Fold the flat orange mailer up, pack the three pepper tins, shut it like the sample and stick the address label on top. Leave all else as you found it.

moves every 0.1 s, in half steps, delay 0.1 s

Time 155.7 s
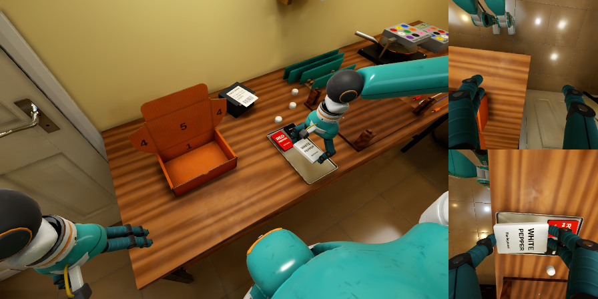C555 R564626343499600500437500577079t500449645i512545646m488545646e635557333 L444609263500600500415500447126t500575646i512426647m488426647e411563197

R380486521498440499500
R376492523500438500500
R376494523502436501500
R378496520502438501500
R378496520502438501500e379510518
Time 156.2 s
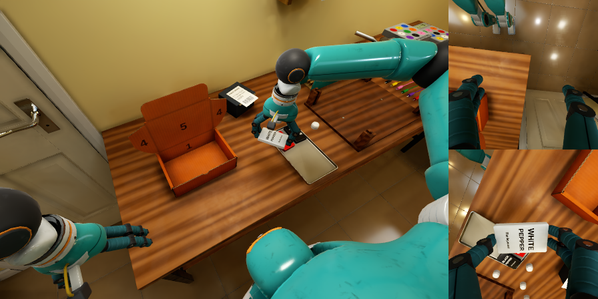C555 R532622349500600499405500531079t500449645i512545646m488545646e603562347 L444609264500600500415500447126t500575646i512426647m488426647e411563198

R378498517502438501500e379508508
R382504503502444501500e382510498
R386512489500448500500e386514489
R391512478502454501500e393512482
R393514470501456503500e397514475
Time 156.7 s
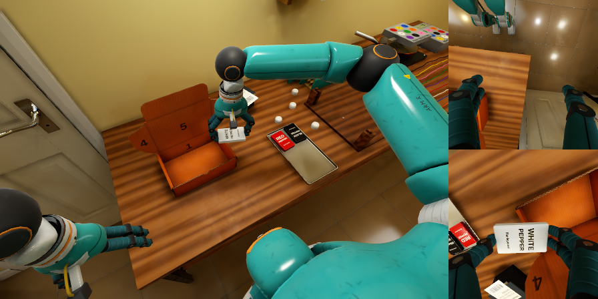C555 R500623350501600499402501478079t500449645i512545646m488545646e571565345 L444609264500600500415500447126t500575646i512426647m488426647e411563198

R396518467501458503500e398516466
R403514469502462501500e406512461 L500500500
R439510477502476501500e439506473
hold
hold
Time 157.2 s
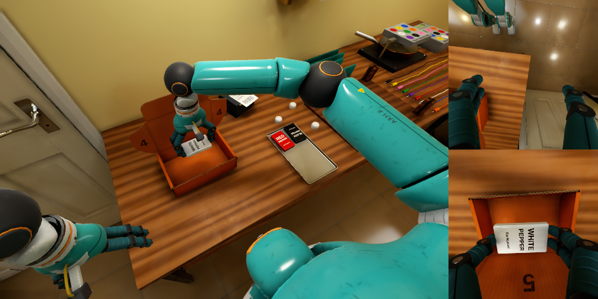C555 R477627343501600500413500450079t500449645i512545646m488545646e552567338 L444609263500600500415500447126t500575646i512426647m488426647e411563198

R503500502
R500506500
R498530503
R500558504
R498582506
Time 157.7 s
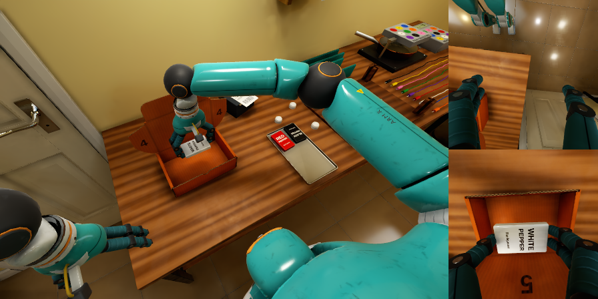C555 R477631343500600500413500450079t500449645i512545646m488545646e552571339 L444609263500600500415500447126t500575646i512426647m488426647e411563198

R498590506500498500500
R498584503
R498570503
R499552502
R500538500e498514496
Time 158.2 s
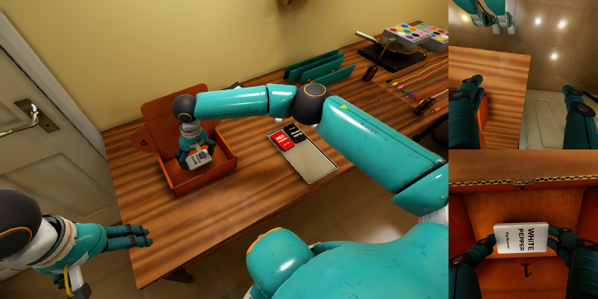C555 R477652344500600500414500449079t500449645i512545646m488545646e550583338 L444609264500600500415500447126t500575646i512426647m488426647e411563198

R500520500
hold
hold
R502506501
Rt500515500i500488500m500488500
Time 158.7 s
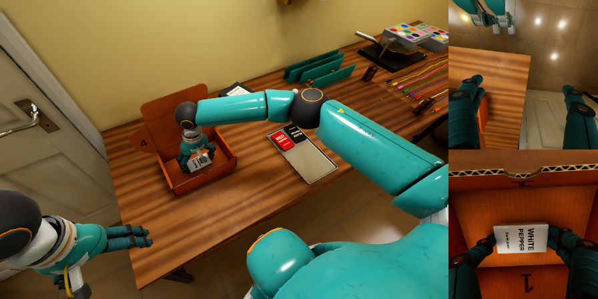C555 R477655345499600500414499449079t500449645i512545646m488545646e550583337 L444609263500600500415500447126t500575646i512426647m488426647e411563198

Rt500505500i500496500m500496500
Rt500499500i500501500m500501500
R503504499t500498500i500502500m500502500
R501502498t500497500i500503500m500503500
R500500500t500496500i500504500m500504500
R500496500t500495500i500509500m500510500
R501484498t500497500i500510500m500511500
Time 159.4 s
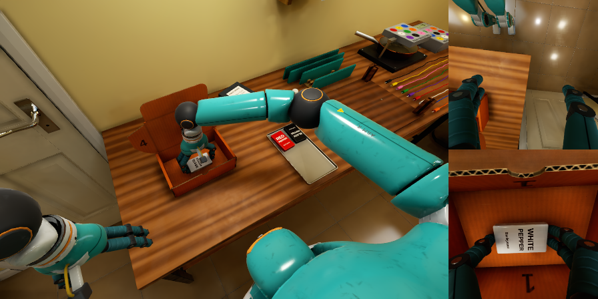C555 R477655345500600500414499449088t500444645i512549646m488548646e550583337 L444609264500600500415500447126t500575646i512426647m488426647e411563198

R501464498t500501500i500505500m500506500
R500430500i500501500m500501500
R502400501m500498500
R516390505500506500500t500501500i500499500
R536400511500514500500e537440516
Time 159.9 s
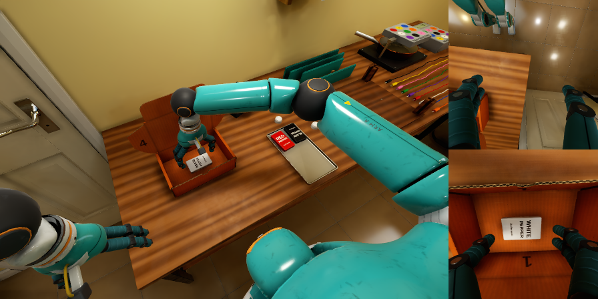C555 R477638345500600500414500450094t500444645i512556646m488555646e553573339 L444609263500600500415500447126t500575646i512426647m488426647e411563198

R572434525500526500500e572454529
R603468535498538499500
R619488540498544499500
R621490541498548499500
R620494539498556499500
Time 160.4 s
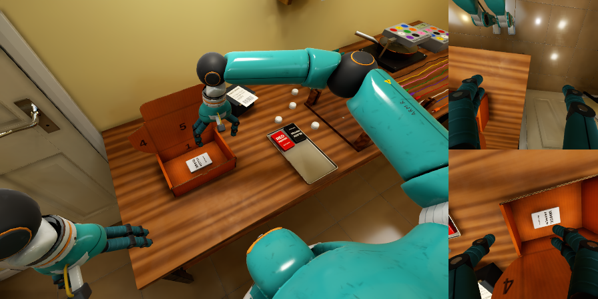C555 R501625353499600500402499479094t500444645i512555646m488555646e579566347 L444609264500600500415500448126t500575646i512426647m488426647e411563198

R621502537498566499500e615488505
R619510536498576499500e612486496
R622512535498584499500
R622514535498586499500
R618516535500584500500
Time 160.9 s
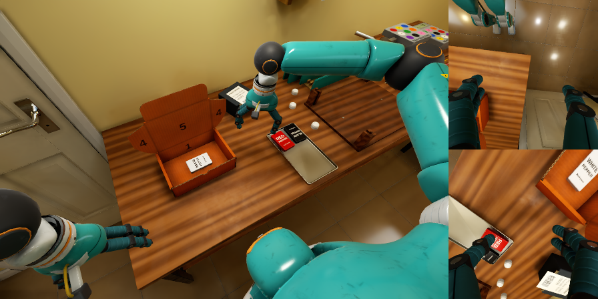C555 R534626363499600500411500545094t500444645i512555646m488555646e610563346 L444609264500600500415500447126t500575646i512426647m488426647e411563197

R607532530500576500500
R591552525498564499500
R554576516498540499500
R521588508501516498500e506524502
R503560502
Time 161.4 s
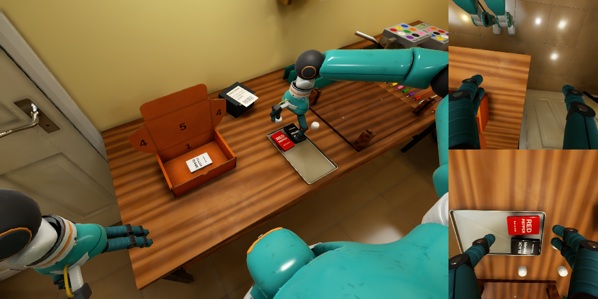C555 R557640369499600499448500585094t500444645i512555646m488555646e624567341 L444609263500600500415500447126t500575646i512426647m488426647e411563198

R500520500500500500500
R500498500
hold
R498504499
R499518497501500498500
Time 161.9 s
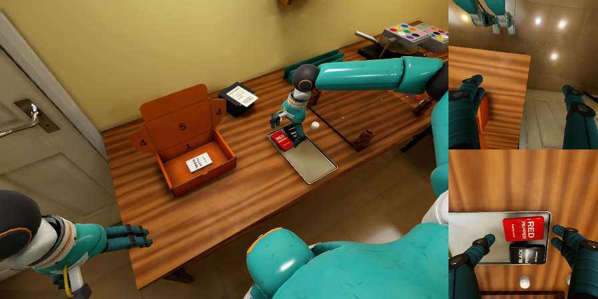C555 R557644369499600500448500586094t500444645i512555646m488555646e624568341 L444609263500600500415500447126t500575646i512426647m488426647e411563198

R502532497
R501534498
R500526500
R502514497
R504506493
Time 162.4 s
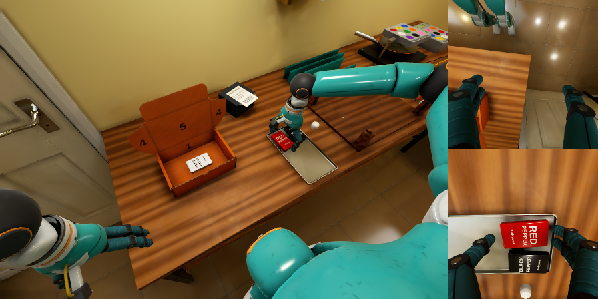C555 R557651368500600500448500586094t500444645i512555646m488555646e623570342 L444609264500600500415500447126t500575646i512426647m488426647e411563198

R506502490
R506502487
R506504487
R506508490
R504512493m500500501
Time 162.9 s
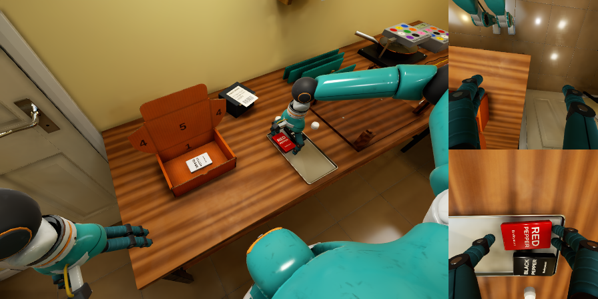C555 R558652366500600500448500586094t500444645i512555646m488555646e625570341 L444609264500600500415500447126t500575646i512426647m488426647e411563198

R501514498
R500510500
hold
hold
Rt500505500i500494501m500495500
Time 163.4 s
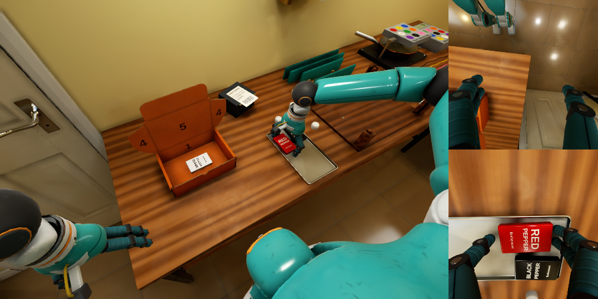C555 R559654365500600501448499586094t500444645i512555646m488555647e625571341 L444609263500600500415500447126t500575646i512426647m488426647e411563198

hold
Ri500494500
Rt500503500i500495500m500495500
Ri500495500m500495500
Rt500502500i500494500m500495500
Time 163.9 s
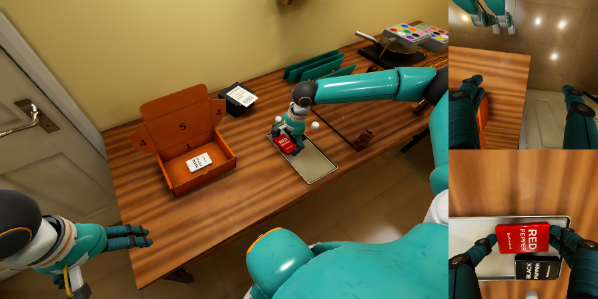C555 R559654365500600501448499585084t500449645i512549646m488550646e625571341 L444609263500600500415500447126t500575646i512426647m488426647e411563198

Rt500498500i500499500m500495500
Rm500494500
Rt500501500i500499500m500499500
Rt500509500i500494500m500496500
Rt500516500i500489500m500491500
Rt500519499i500485500m500487500
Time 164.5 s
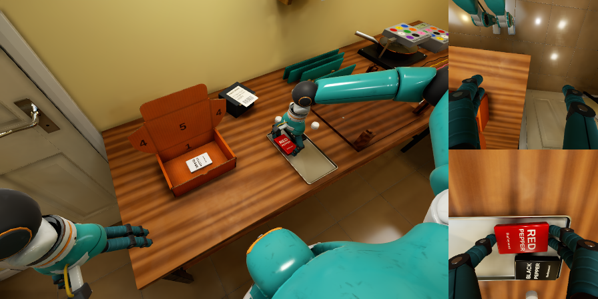C555 R559654365500600501448499585081t500449645i512548646m488548646e625571341 L444609263500600500415500448126t500575646i512426647m488426647e411563198

Rm500486500
Rt500518499i500484500m500484500
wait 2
R501482498
R501456498
R500428500
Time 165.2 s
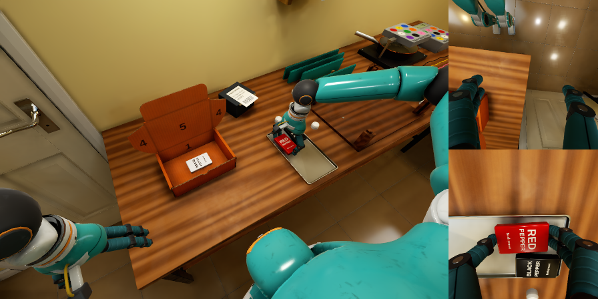C555 R559650365500600500448500586079t500450645i512547647m488547647e626569341 L444609264500600500415500447126t500575646i512426647m488426647e411563198

R497410498500498500500
R489400498500492500500
R475402494498484499500e486464500
R444422488498464499500e457474515
R412450482500446500500e428490528
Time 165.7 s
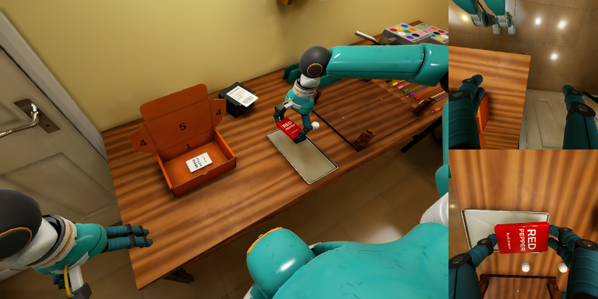C555 R553626364500600500436500577079t500450645i512547647m488547647e623560341 L444609263500600500415500447126t500575646i512426647m488426647e411563198

R394478477501434498500
R386488477500430500500
R386498475498428499500
R386498475500428500500
R387498476502432501500e395506509
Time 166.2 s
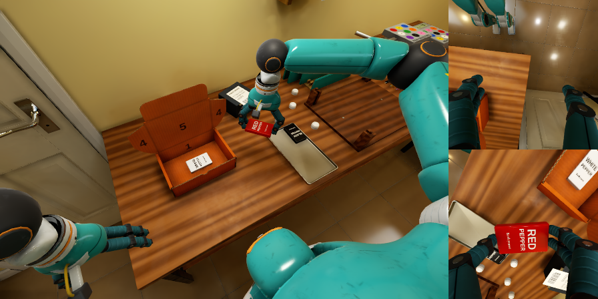C555 R523622357501600500403501523079t500450645i512547647m488547647e596563348 L444609264500600500415500447126t500575646i512426647m488426647e411563198

R391502473500436500500e396504500
R394506473500442500500e398508492
R397506472501450503500e403510485
R402514468501456503500e404512479
R404516468500460500500
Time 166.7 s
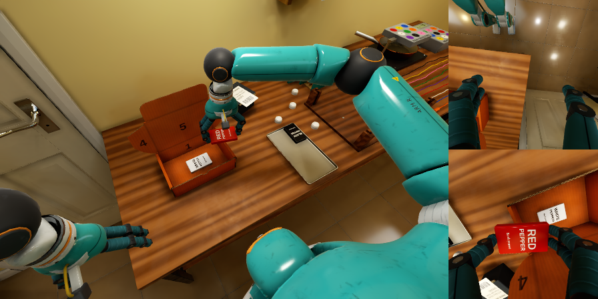C555 R494624350501600500404501472079t500450645i512547647m488547647e568566345 L444609263500600500415500447126t500575646i512426647m488426647e411563198

R403514469500462500500
R410516471502466501500
R444510481501478503500
R481502493
hold
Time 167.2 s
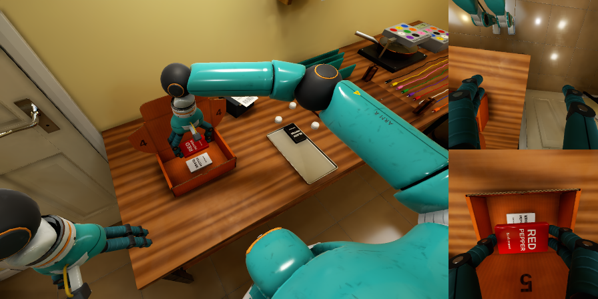C555 R476627344501600500414500449079t500450645i512547647m488547647e551569338 L444609263500600500415500447126t500575646i512426647m488426647e411563198

hold
R499526502
R499554502
R501574503
R500578504502500501500e498536499
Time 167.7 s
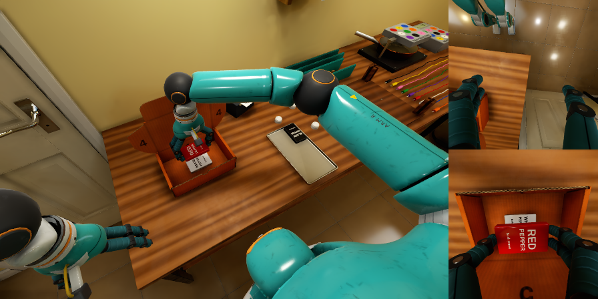C555 R476637344500600500414500450079t500450645i512547647m488547647e551574338 L444609264500600500415500447126t500575646i512426647m488426647e411563198

R501570503e497530498
R500556500e497526498
R502542501
R501532503
R500518500
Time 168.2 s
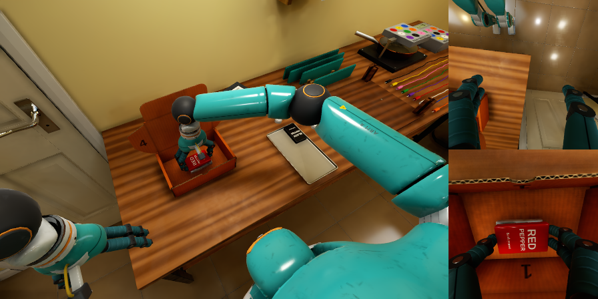C555 R476651345500600500414500450079t500450645i512547647m488547647e550581337 L444609264500600500415500447126t500575646i512426647m488426647e411563198

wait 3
R500504500t500514500i500489500m500490500
R500502500t500505500i500496500m500497500
Rt500499500i500501500m500501500
R500500500t500498500i500502500m500502500
R501498498t500497500i500503500m500503500
R501494498t500496500i500504500m500504500
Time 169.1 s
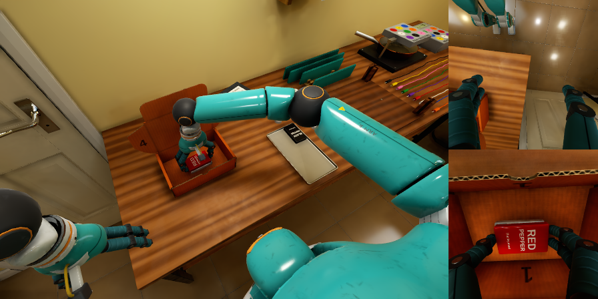C555 R476651345500600500414500450084t500447645i512548647m488549647e550581337 L444609264500600500415500447126t500575646i512426647m488426647e411563198

R500482500t500496500i500506500m500506500
R500464500t500498500
R500430500
R504402500498502499500m500501500
R528400508500510500500
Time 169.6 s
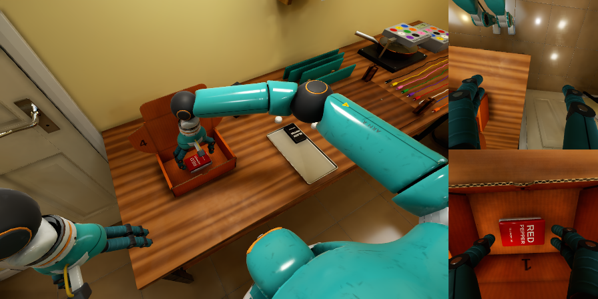C555 R476640345500600501414500450093t500444645i512554647m488554647e551574338 L444609264500600500415500448126t500575646i512426647m488426647e411563198

R557420518500522500500e557450527
R589450531498532499500e586462536
R608474538498540499500
R619490540498546499500
R621490541500548500500
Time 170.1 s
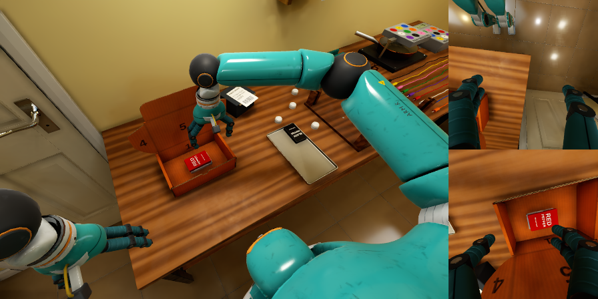C555 R497625352500600500403500475093t500444645i512554647m488554647e575566347 L444609264500600500415500447126t500575646i512426647m488426647e411563198

R620496543500554500500
R617504544498560499500e609490501
R619508545498566499500e606488494
R615508543498568499500e601490486
R617512544498568499500
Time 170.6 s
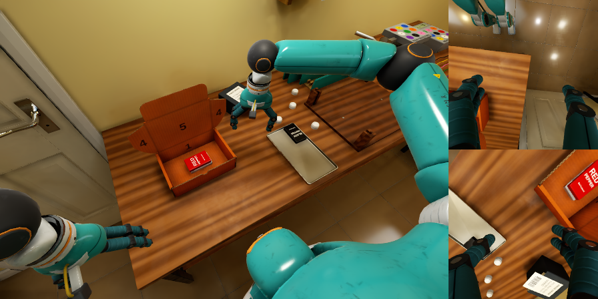C555 R529625363500600500404499529093t500444645i512554647m488554647e605563347 L444609264500600500415500447126t500575646i512426647m488426647e411564198

R617506546500568500500
R619510545500568500500
R615512543500566500500
R603528540500560500500
R587550534498552499500
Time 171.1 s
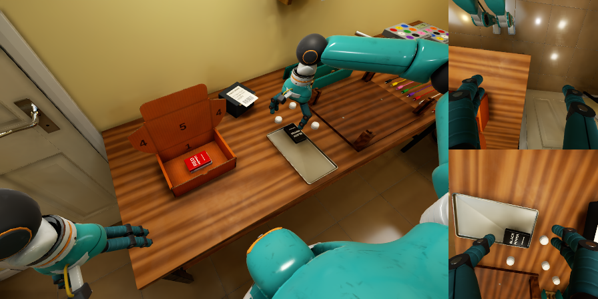C555 R561628375499600501440499580093t500444645i512554647m488554647e628562339 L444609264500600500415500448126t500575646i512426647m488426647e411563198

R553574522499532497500e520514491
R520586510501512498500e501520503
R502560501
hold
hold
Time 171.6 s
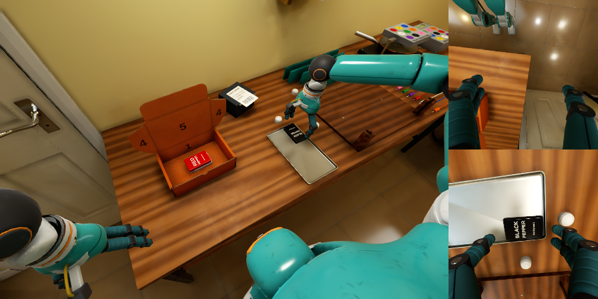C555 R571644379500600500457500590093t500444645i512554647m488554647e630566338 L444609264500600500415500447126t500575646i512426647m488426647e411563198

hold
R501520498
R501540498499498502500
R501540498
R501528498500498500500
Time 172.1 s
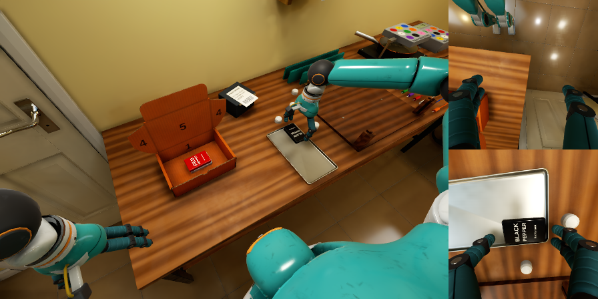C555 R571649378500600500456500590093t500444645i512554647m488554647e630569339 L444609264500600500415500447126t500575646i512426647m488426647e411563198

R500514496
R504506490
R506502487
R506500487
R506500487
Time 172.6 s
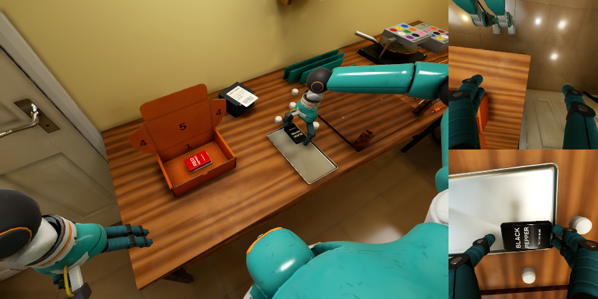C555 R572652376500600500456500590093t500444645i512555647m488555647e631569338 L444609264500600500415500448126t500575646i512426647m488426647e411563198

R506500487
R505504489
R504508490
R504512493
R501514498
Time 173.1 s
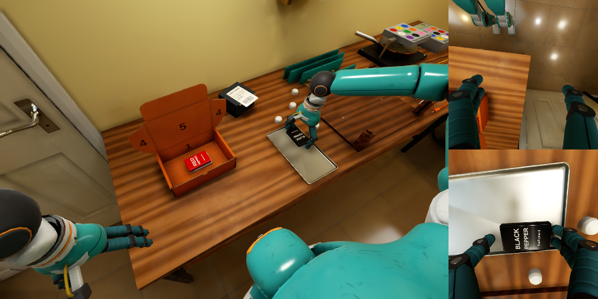C555 R573653373500600500456500590093t500444645i512555647m488555647e633569337 L444609264500600500415500447126t500575646i512426647m488426647e411563198

R500510500
hold
hold
Rt500506500i500495500m500495500
hold
Ri500495500m500495500
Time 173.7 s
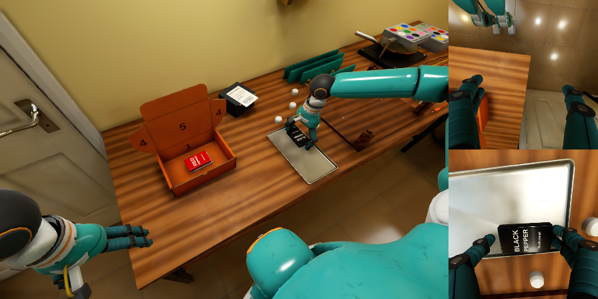C555 R573654373500600500456499590090t500446645i512553647m488553646e633569337 L444609263500600500415500447126t500575646i512426647m488426647e411563198

Ri500495500m500494500
Ri500495500
Rt500502500i500494500m500494500
Rt500498500i500494500m500494500
Rt500500501i500499500m500499500
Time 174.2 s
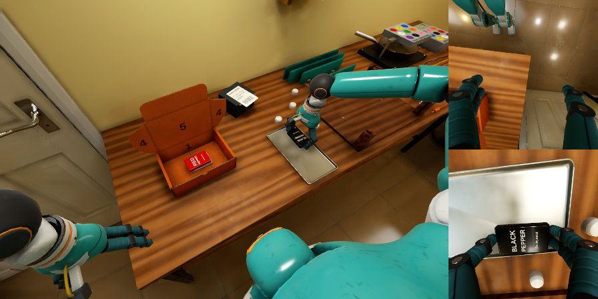C555 R573654373499600500456499590083t500448645i512548646m488548646e633569337 L444609263500600500415500447126t500575646i512426647m488426647e411563198

Rt500507501i500495501m500495501
Rt500516500i500491501m500491501
Rt500520499i500487500m500486500
Rt500517499i500486500
Rt500518499i500485499m500484499
hold
Ri500485499m500485499
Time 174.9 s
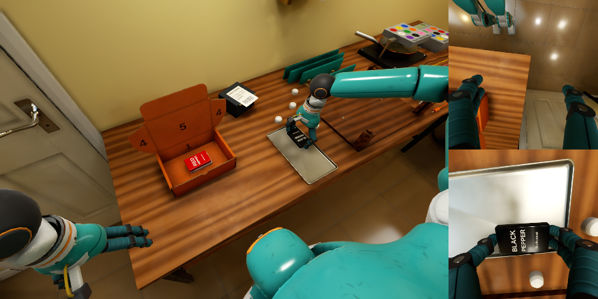C555 R573654373499600500456499590080t500450646i512547647m488547646e633569337 L444609263500600500415500447126t500575646i512426647m488426647e411563198

hold
hold
R501482498
R501456498
R498426499
R497408498
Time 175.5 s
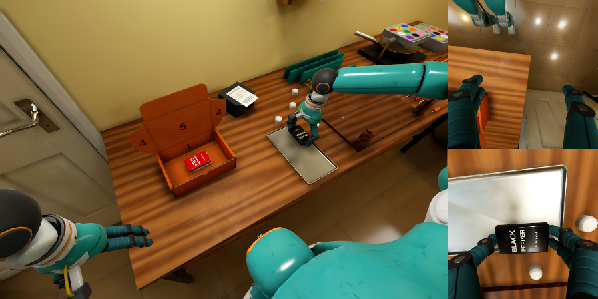C555 R573646373500600500456500590080t500450646i512547647m488547646e634566336 L444609264500600500415500447126t500575646i512426647m488426647e411563198

R487396494500494500500
R473402490500484500500
R440426483498468499500e465482518
R409454475498452499500e441492533
R391478471500442500500e425502540
